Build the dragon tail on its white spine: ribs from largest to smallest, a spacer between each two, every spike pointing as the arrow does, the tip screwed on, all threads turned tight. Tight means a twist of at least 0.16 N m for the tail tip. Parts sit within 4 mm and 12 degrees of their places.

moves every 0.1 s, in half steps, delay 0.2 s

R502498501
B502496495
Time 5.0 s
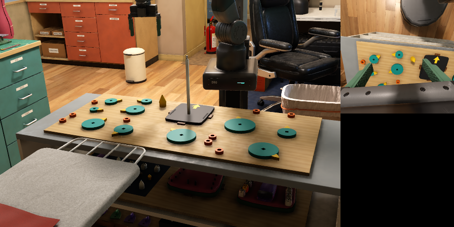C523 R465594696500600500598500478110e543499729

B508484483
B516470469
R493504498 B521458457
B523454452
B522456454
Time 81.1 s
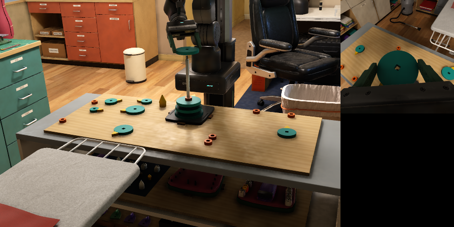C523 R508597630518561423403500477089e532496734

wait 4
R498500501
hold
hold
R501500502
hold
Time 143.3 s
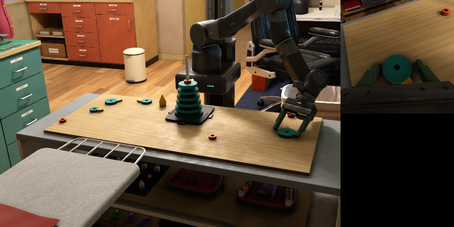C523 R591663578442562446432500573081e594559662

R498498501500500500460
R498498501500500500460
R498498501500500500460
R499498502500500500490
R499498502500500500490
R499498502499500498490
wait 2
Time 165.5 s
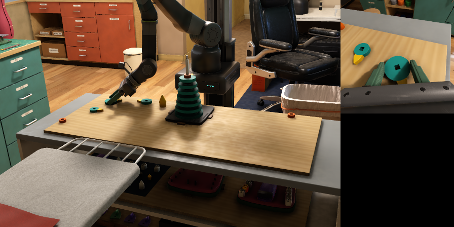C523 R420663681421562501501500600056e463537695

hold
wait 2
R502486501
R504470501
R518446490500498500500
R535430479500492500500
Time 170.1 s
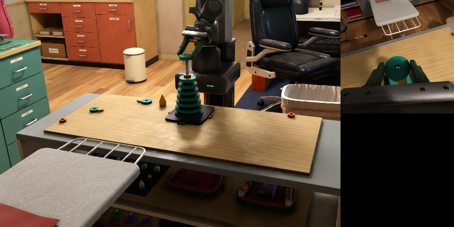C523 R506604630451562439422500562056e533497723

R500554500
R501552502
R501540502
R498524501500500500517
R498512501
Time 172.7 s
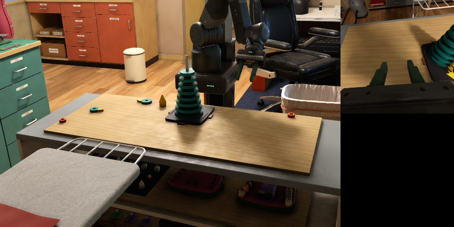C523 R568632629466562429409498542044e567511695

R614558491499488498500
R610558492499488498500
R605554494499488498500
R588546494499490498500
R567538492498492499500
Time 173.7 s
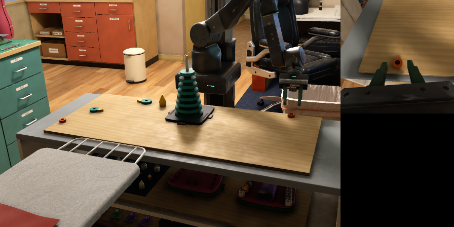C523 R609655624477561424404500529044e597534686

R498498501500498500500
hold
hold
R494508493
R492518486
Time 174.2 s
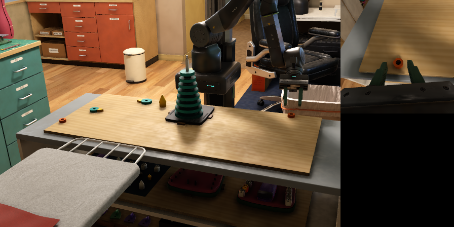C523 R609655624478561424404500528044e597534686

R489528478
R490532474
R491528478
R493518485
hold
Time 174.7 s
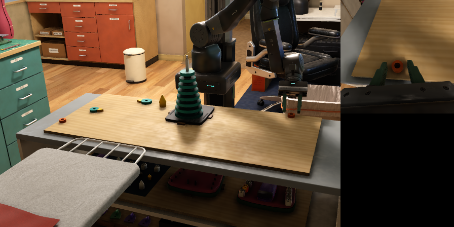C523 R607662618478561424404500528044e597540679

R498500499
hold
R498498501500500500460
R498500501500500500460
R498500501500500500460
hold
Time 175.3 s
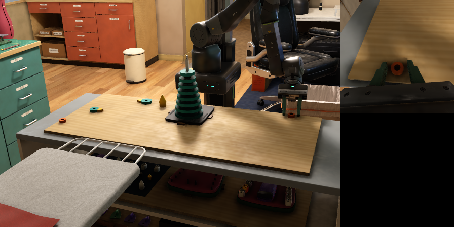C523 R607663617478561424404500528044e597541678

R499498502500500500473
hold
hold
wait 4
R500486500
R496470501
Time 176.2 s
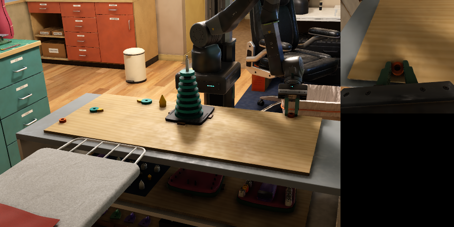C523 R607663617478561424404500528026e597541678

R480448502500504500500
R457430504500508500500
R431422506502512499500
R409424509502514499500
R398424510501516502500
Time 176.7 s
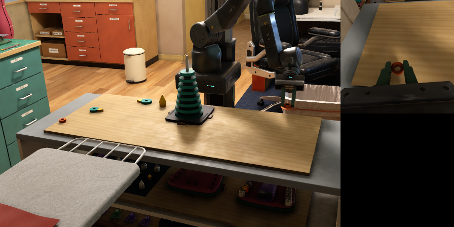C523 R598649618474562426406500533026e588529684

R398424510499516502500
R398426510500516500500
R398426510500516500500
R397426512499516502500
R397428512499516502500
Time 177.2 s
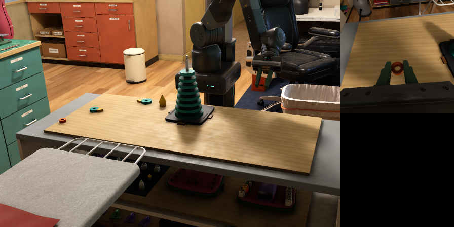C523 R572629621464562431411500546026e568512694

R395430513498516501500
R395430513498516501500
R398428514498514501500
R400426515498514501500
R396428517496516501500
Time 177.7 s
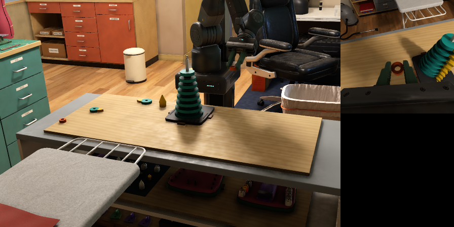C523 R544610624455561435418500557026e549501710

R394436515498516501500
R391450514500516500500
R395464513500516500500
R409482511501514502500
R430500509502512501500
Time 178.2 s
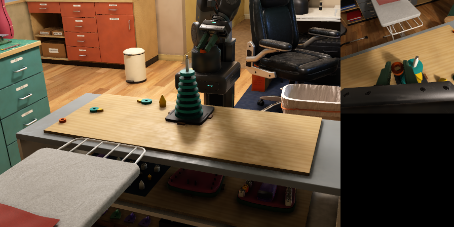C523 R516595629446561442427501568026e537497727

R456512507
R480516502500504500500
R494512502
hold
hold
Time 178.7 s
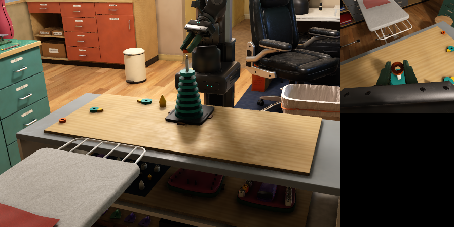C523 R506597630443561446431500572026e536497725

hold
R498506501
R498512499
R499518498
R500522500
R501522502
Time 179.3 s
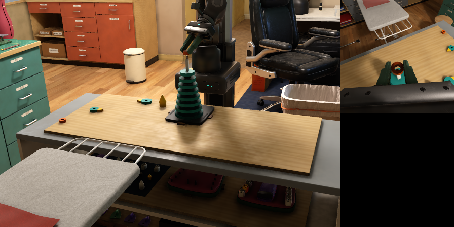C523 R506599630443561446431500572026e536497723

R499522502
R500530500
R500538500
R500544500
R499544502
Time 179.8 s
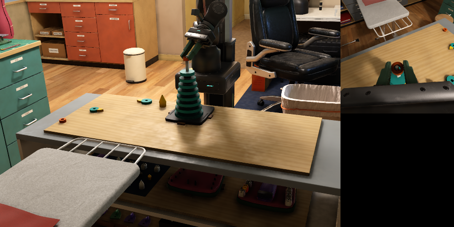C523 R506606630443561446431500573026e535499715

R501534502
R500520500500500500519
R500508500
R499504502
hold
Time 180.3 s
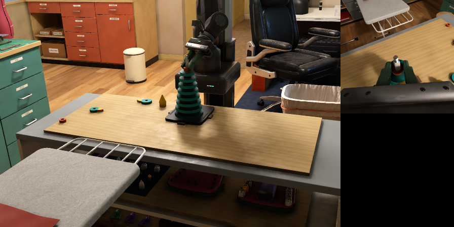C523 R506615630443561446431500573026e534501707

hold
hold
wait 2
R506490507500500500520
R513478515
R521460534499500498500
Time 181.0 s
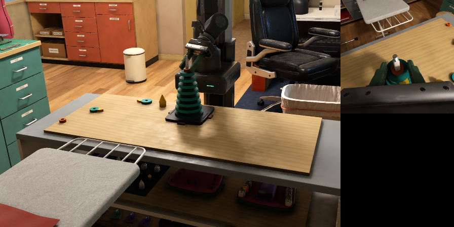C523 R506615630443561446431500572045e535501708

R521444550496502495500
R503440564493506492500
R477448570492510488500
R447472572495518485500
R425500571501524483500
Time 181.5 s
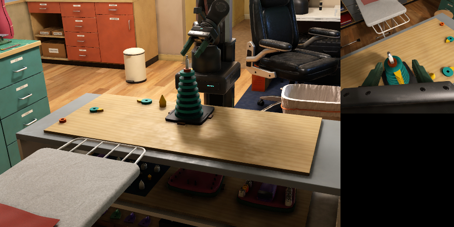C523 R508602643444562445434507575065e535496733

R413532566506530484500
R410554561508534485500
R411568558510536484500
R413574559512536484500
R415574565513538488500
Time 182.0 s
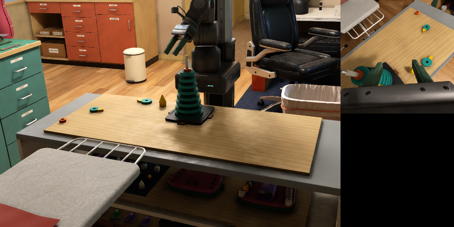C523 R486610661442573463458512590065e533496736

R419572564512538490500
R434582551512534490500
R454596535514528490500
R478606517512518490500
R495606506510510491500
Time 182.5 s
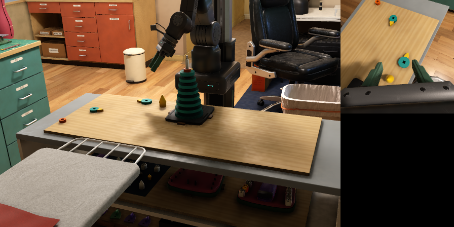C523 R468632676444582490489505599065e517501713

R505592503506506492500
R507572502504504493500
R505546503500502494500
R501528502501500496500
hold
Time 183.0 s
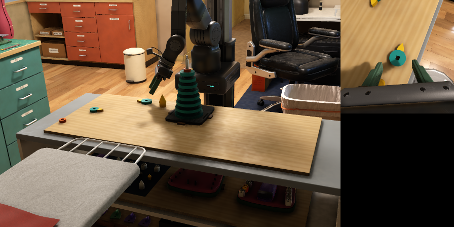C523 R468654676449586498495500600065e498514692

R500502500
hold
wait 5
R494508502
R488520502
R477530501
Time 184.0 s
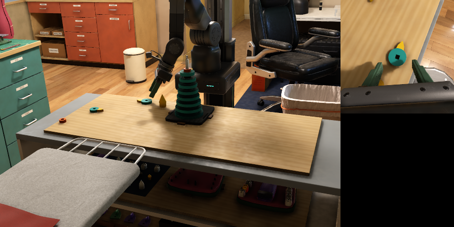C523 R467656677450587498495500600065e496516691

R473532500
R477528501
R485518500
hold
R500502500
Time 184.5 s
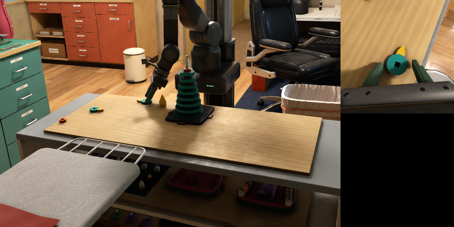C523 R461663676450587498495500600065e486522688

hold
R500498500498500501460
R501498502498500501460
R501500502500500500460
hold
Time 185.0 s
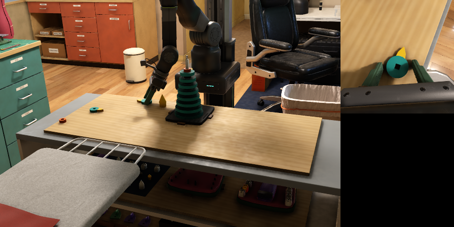C523 R461664676450587497495500600065e485523689

R502498499500500500460
R502500499500500500490
R501500502500500500490
R501498502500500500490
hold
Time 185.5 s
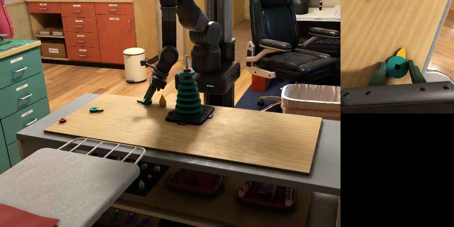C523 R461664676450587497495500600047e485523688

hold
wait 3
R502486501
R502470499500502500500
R508448491499512502500
R516432483497524505500
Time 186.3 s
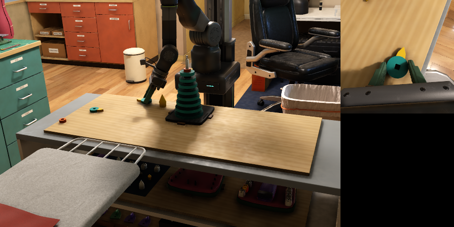C523 R461661676450587498495500600047e488520690

R525428478498532507500
R529436477498536507500
R530442476497538505500
R534440475497542503500
R541430469497548503500
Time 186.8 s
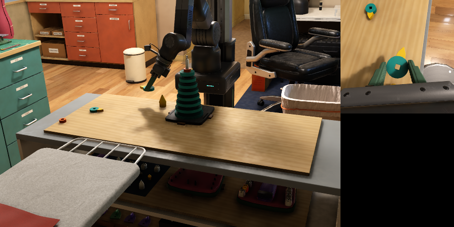C523 R466644670447585509523503597047e514509692

R547422463498554501500
R556414458499558496500
R563406452500562494500
R564402449500562494500
R560400449500562494500
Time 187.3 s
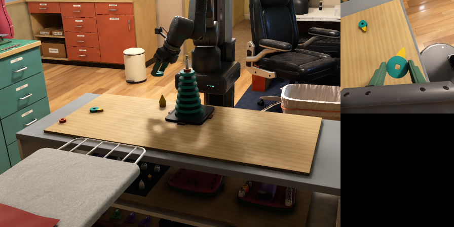C523 R480622659459585531566505575047e527505698

R560402449501560496500
R561404446501558496500
R564420441501560496500
R567440438501560498500
R557472441502554499500
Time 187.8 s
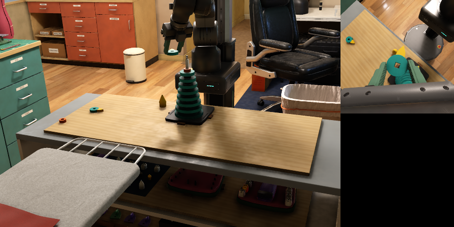C523 R497598644485587546595501530047e530505695

R546502451502544499500
R527518471502528499500
R511520488500512500500
R502512499498504501500
R499506502
